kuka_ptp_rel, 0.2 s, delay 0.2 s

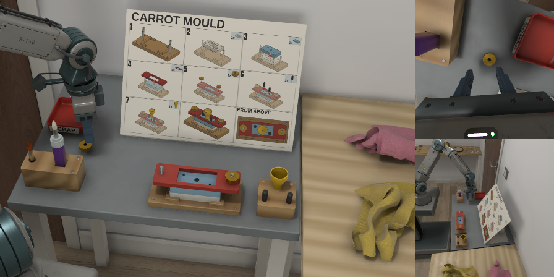R joints -51 42 -66 116 47 55 24, 504 6 69, 1 -1 -100, 90 43 0, 44. Torso joints 445. Base. Camera -459 -434 982, 73 12 -67, 19 -98 3

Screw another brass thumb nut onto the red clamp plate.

PTP_REL {A1 -0.05, A2 0.16, A3 0.18, A4 -0.29, A5 -0.15, A6 0.01, A7 -0.16}
